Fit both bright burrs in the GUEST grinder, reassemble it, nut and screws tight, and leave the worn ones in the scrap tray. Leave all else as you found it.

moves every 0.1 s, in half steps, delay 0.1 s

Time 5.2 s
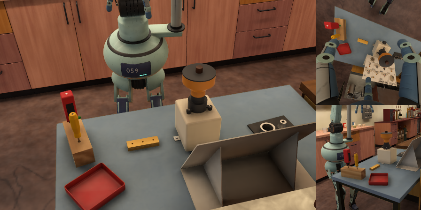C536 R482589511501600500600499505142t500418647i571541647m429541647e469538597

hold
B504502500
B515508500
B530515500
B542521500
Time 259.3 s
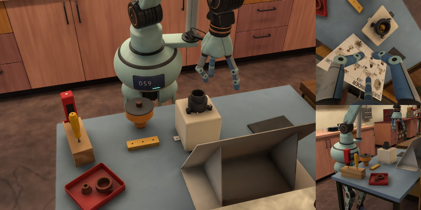C536 R540632471493600504592505539065t500481646i517510647m429541647e504552544

R497510500501536506500
R499512502500536507500
R498512503500536507500
R496512505500536507500
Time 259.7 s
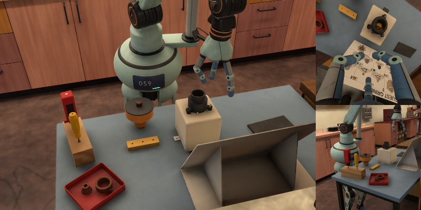C536 R539634471489599507599510512065t500481646i517510647m429541647e505553542

R496512502498536506500
R496512502497536508500
R496512502497536508500
R498512503497534508500
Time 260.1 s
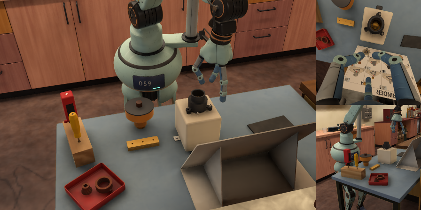C536 R538637472486599508598515484065t500481646i517510647m429541647e506554541

R498512503497534508500
R497510500497536508500
R497510500497536508500
R496512502497536508500
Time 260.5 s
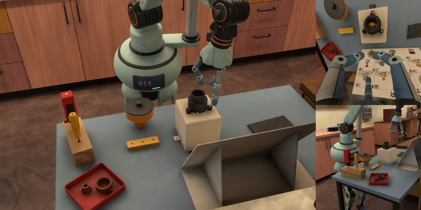C536 R537639472483598510589520458065t500481646i517510647m429541647e507555540

R495512504497534508500
R496512502496534509500
R498512503496536509500
R498512503496536509500
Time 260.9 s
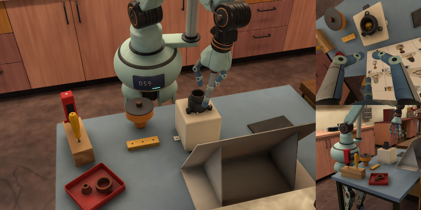C536 R537642473479597513572524435065t500481646i517510647m429541647e508557538

R496512502496534509500
R496512502496534509500
R496512502495534511500
R498512503493534510500
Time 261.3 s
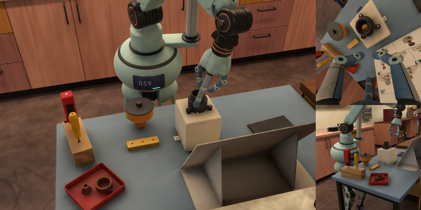C536 R536645474476596515551526418065t500481646i517510647m429541647e509559537

R498512503493534510500
R496510502493534510500
R497510500493534510500
R499512502493534510500
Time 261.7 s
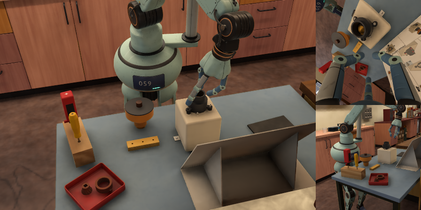C536 R535647474473595517526524406065t500481646i517510647m429541647e510560536

R498514503492534511500
R496512502492534511500
R496510502492534511500
R496512502492534511500
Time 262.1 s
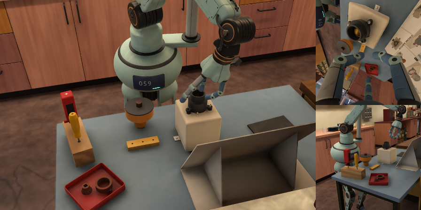C536 R534650475469593518498519402065t500481646i517510647m429541647e511562534

R498512503492534511500
R498512503492534511500
R498512503491532513500
R496512502491532513500
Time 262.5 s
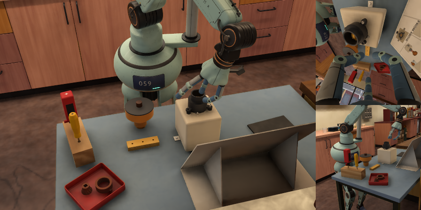C536 R533652476466592521472511405065t500481646i517510647m429541647e513564533

R496512502489532512500
R498512503489534512500
R498512503491534513500
R499512502491532513500
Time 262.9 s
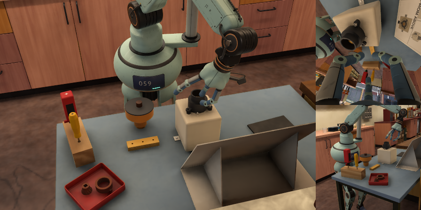C536 R533655476463590523448500415065t500481646i517510647m429541647e514566531

R499512502488532513500
R498510503489530512500
R498506503493518507500
R498502499
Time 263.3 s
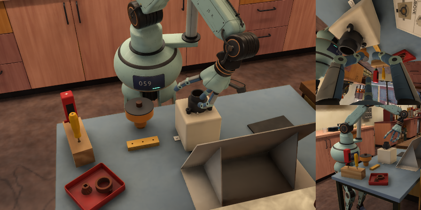C536 R532657477460589524432489427065t500481646i517510647m429541647e515567530

hold
R500500500
R500502500500502500500
R499504502495512506500
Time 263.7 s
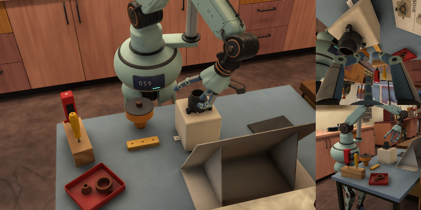C536 R532657477460589524432489428065t500481646i517510647m429541647e515567530

R498510503492526511500
R498512503488532513500
R496514502488530513500
R493526507491518509500
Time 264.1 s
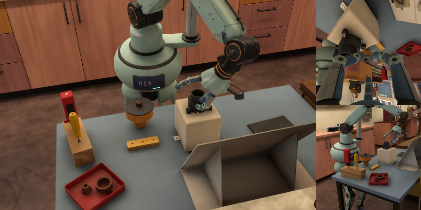C536 R531659477457587525420477445065t500481646i517510647m429541647e516569529

R490538510498508503500
R490538510
R493532507
R495518504
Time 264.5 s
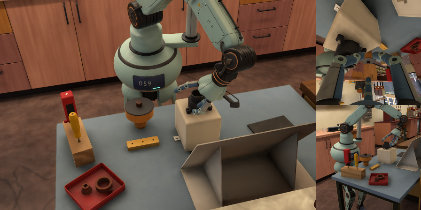C536 R529667479457586526418475448065t500481646i517510647m429541647e516570528

hold
R500500500
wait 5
R502502501
R500506503
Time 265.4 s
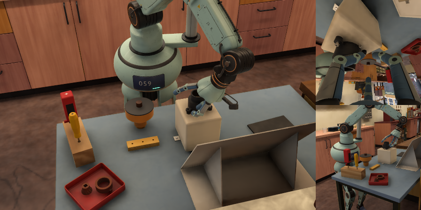C536 R529668479457586526418475448065t500481646i517510647m429541647e516571528

R500510503
R502512504
R502512504
R500510503
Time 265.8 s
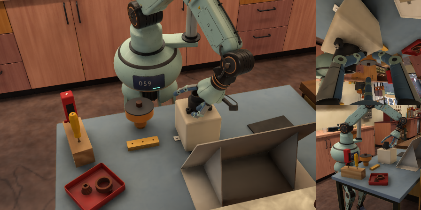C536 R529670480457586526418475448065t500481646i517510647m429541647e517571527

R500510500
R500510500
R500508500
hold
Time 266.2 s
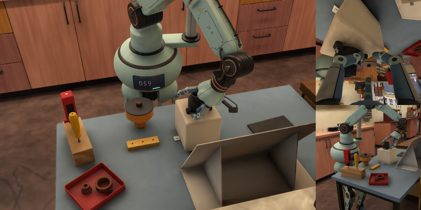C536 R529672480457586526418475448064t500481646i517510647m429541647e517572527

Rt500499501
hold
hold
Rt500499501
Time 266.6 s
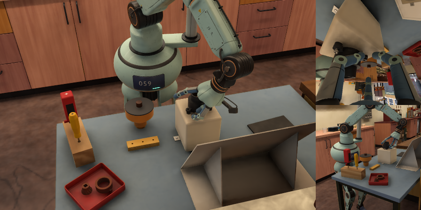C536 R529673480457586526418475448064t500481647i517510647m429541647e517572527

Rt500498501
R503500500
Rt500497501
R507500497t500497500
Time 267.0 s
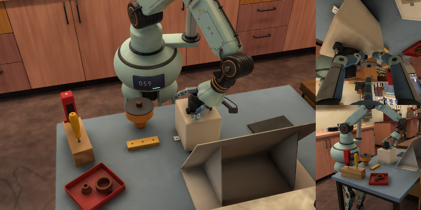C536 R530672480457586526418475448064t500481647i517510647m429541647e517572527

R510500497
R511502495t500498499
R511502495t500500499
R510500497t500502500
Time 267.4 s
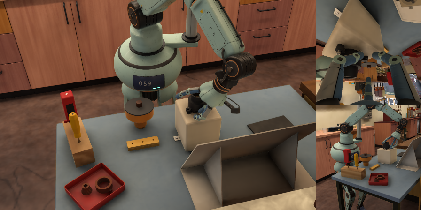C536 R532673479457586526418475448066t500479646i517510647m429541647e518574526

R507500497
R504500498
hold
hold
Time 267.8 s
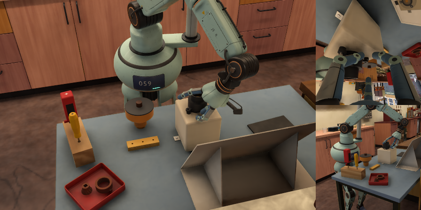C536 R533673479457586526418475448064t500481647i517510647m429541647e519574526

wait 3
R496494502
R493488503
R490488503
R489492505
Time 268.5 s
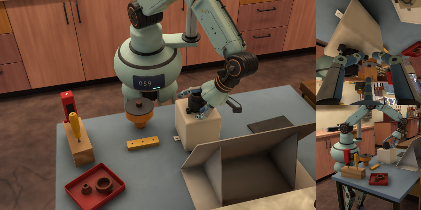C536 R532671479457586526418475448064t500481647i517510647m429541647e518573527

hold
hold
R500500500
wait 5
R499500502492504497500
R499498504483508493500
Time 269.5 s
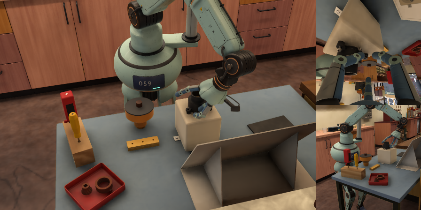C536 R531670480457587526418475449064t500481647i517510647m429541647e517571528

R498496506477514488500
R500496507472516485500
R500498507469518485500
R500498507469518485500
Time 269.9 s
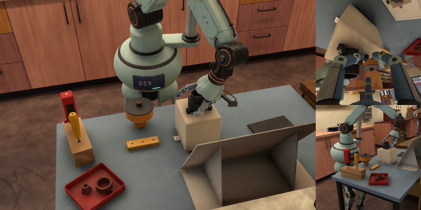C536 R531670481468594513411474462064t500481647i517510647m429541647e512561535

R500498507472516485500
R498498506473514486500
R498500506478512489500
R499500504484510491500
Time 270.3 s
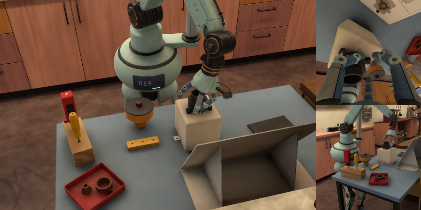C536 R531670481479598496405478479064t500481647i517510647m429541647e507553542

R500500503491506496500
hold
hold
hold
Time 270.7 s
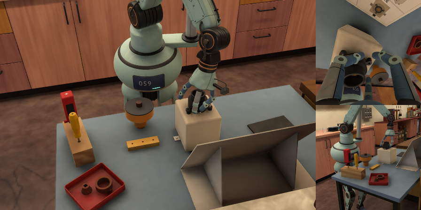C536 R531670482481598491403480483064t500481647i517510647m429541647e506552544

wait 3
R499504502
R498508503
R498508503
R499508502
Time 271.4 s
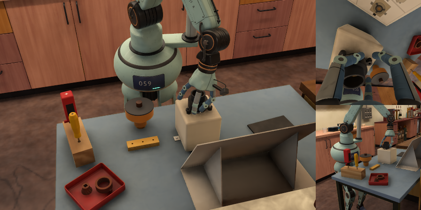C536 R531671482481598491403480483064t500481647i517510647m429541647e506552543

R500506500
R500504500
hold
hold
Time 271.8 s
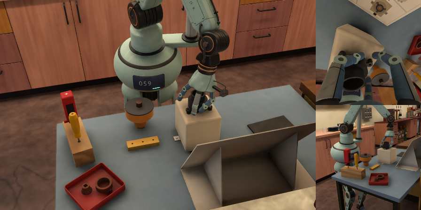C536 R531672482481598491403480483064t500481647i517510647m429541647e506553543

hold
hold
R502502501
hold
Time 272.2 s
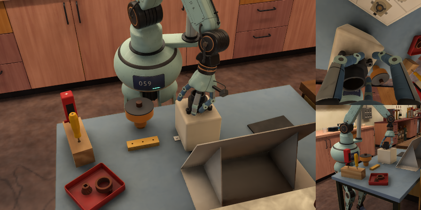C536 R531672482481598491403480484064t500481647i517510647m429541647e506553543

R500502500
hold
Rt500498501
hold
Rt500497501
R500502500
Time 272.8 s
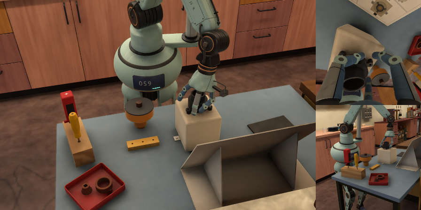C536 R531672483481598491403480483064t500481647i517510647m429541647e506553543

R503504500t500497501
R506504499
R508502499t500496502
R508502499
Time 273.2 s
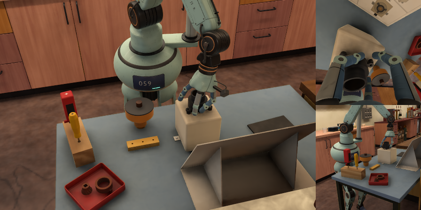C536 R532672482481598491403480483064t500482646i517510647m429541647e507553543

R508504499
R508504499
Rt500501500
R503500500t500503499
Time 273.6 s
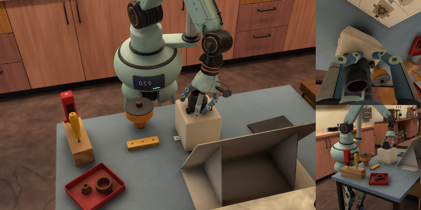C536 R533673482481598491403480483066t500478648i517510647m429541647e508554542

hold
Rt500502499
hold
hold
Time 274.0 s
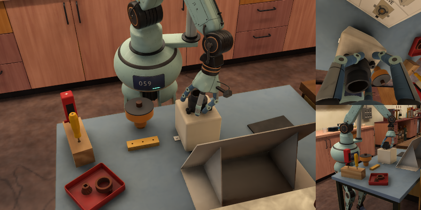C536 R534673482481598491403480483064t500481647i517510647m429541647e508554542

hold
R504488498
R506476495
R505470494
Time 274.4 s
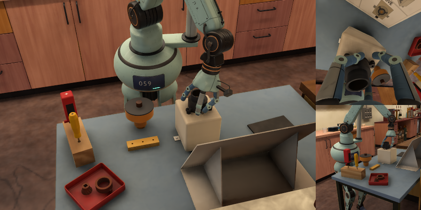C536 R534670482481598491403480484064t500481647i517510647m429541647e508553543

R502472494
R502482497
hold
hold
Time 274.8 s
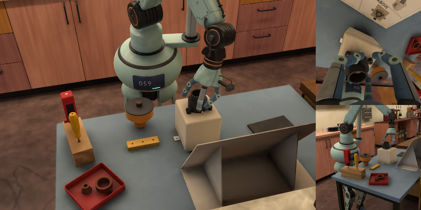C536 R535666481481598491403480483064t500481647i517510647m429541647e507552544

hold
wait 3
R501496498506502502500
R502494497514504505500
R502494494520506510500
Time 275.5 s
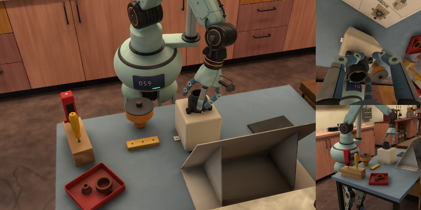C536 R535665481479598496404479484064t500481647i517510647m429541647e508554543

R505494494523508509500
R505498496526508509500
R506506499527508510500
R506510499529508511500
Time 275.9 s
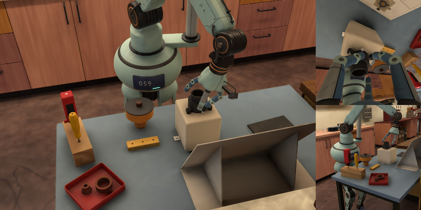C536 R536665481473595515404475485064t500481647i517510647m429541647e512562535

R506512499531508512500
R504512501532508513500
R504512501531508512500
R506512499528508513500
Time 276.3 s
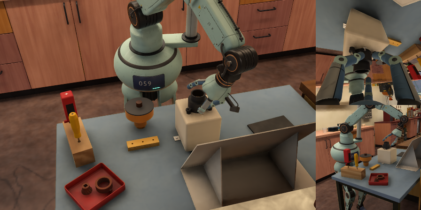C536 R537667482465586539406469484064t500481647i517510647m429541647e518575525

R506512499528508513500
R503512500526508511500
R503512500523508509500
R503510500521506508500
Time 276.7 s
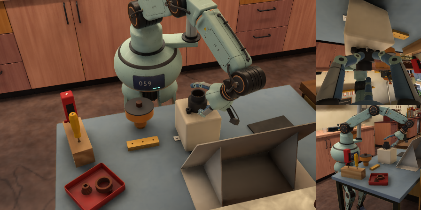C536 R538669482461573556408464483064t500481647i517510647m429541647e521591517

R503508500517506507500
R502506501509504504500
hold
hold
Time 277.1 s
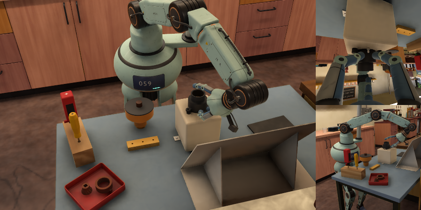C536 R538670482461567563409463483064t500481647i517510647m429541647e522598514

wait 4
Rt500504500i498499501
hold
Ri498499500
Ri498499499
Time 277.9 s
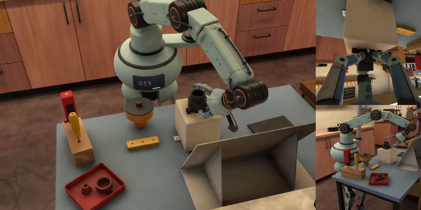C536 R538670482461567563409463483061t500484647i515509648m429541647e522598514

Ri498499499
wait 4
R499506502
R498512503
R496514505
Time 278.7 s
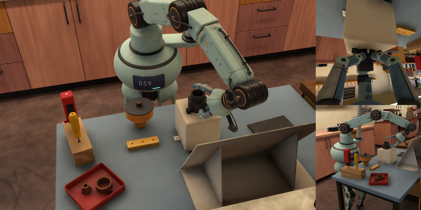C536 R538671483461567563409463483059t500485647i513508647m429541647e522598514

R498512503
R499510502
R500508500
hold
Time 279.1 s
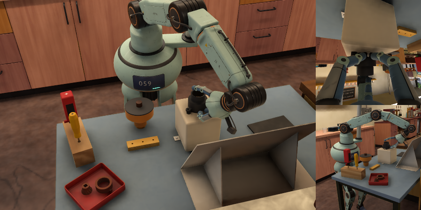C536 R537674483461567563409463483059t500485647i513508647m429541647e522599514

hold
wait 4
R499502502
hold
hold
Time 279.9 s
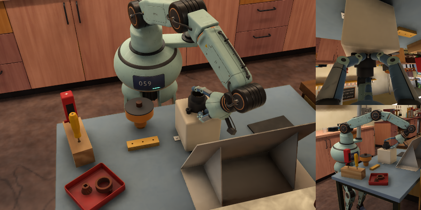C536 R537674483461567563409463483059t500485647i513508647m429541647e522599514

hold
Rt500503500i498499500
hold
Rt500503500
Rt500504500i498499500
Rt500504499i498499500
